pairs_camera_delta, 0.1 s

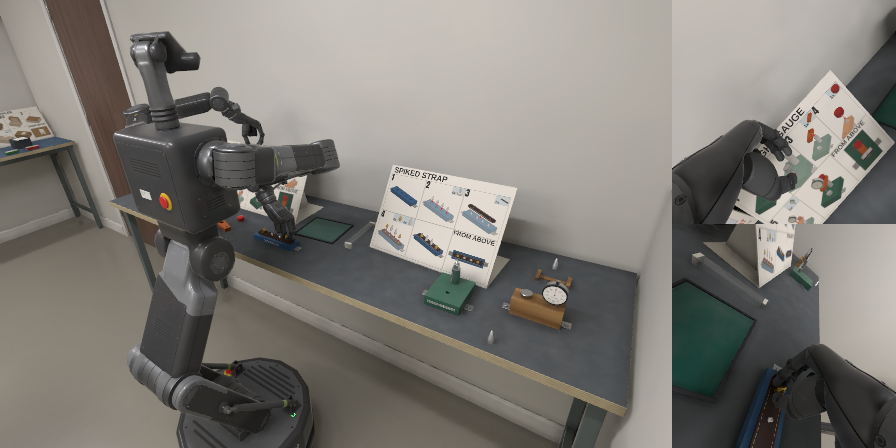R -179 43 1387, 7 89 45, 74 26 -62, 8, tips 15 34 125, 24 54 126, 6 58 125, -10 40 66, -22 39 59. L -337 -329 1566, 7 89 46, -78 33 -53, 25, tips 15 -27 124, 24 -67 126, 6 -66 125, -10 -40 66, -21 -39 60. Base. Camera 699, -7 -89 -45

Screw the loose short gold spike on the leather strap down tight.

R: position x=-1 y=+0 z=+0 rotation rx=+0.1 ry=+2.2 rz=+1.1 grip=-8 thumb thumb_x=+1 thumb_y=+11 thumb_z=-3 index index_x=-1 index_y=-1 index_z=-1 middle middle_x=+0 middle_y=-3 middle_z=-1 ring ring_x=+0 ring_y=+0 ring_z=-3 little little_x=+1 little_y=+0 little_z=-2 | L: position x=+0 y=+0 z=+0 grip=-1 thumb thumb_x=+0 thumb_y=+0 thumb_z=+0 index index_x=+0 index_y=+0 index_z=+0 middle middle_x=+0 middle_y=+0 middle_z=+0 ring ring_x=+0 ring_y=+0 ring_z=+0 little little_x=+0 little_y=+0 little_z=+0
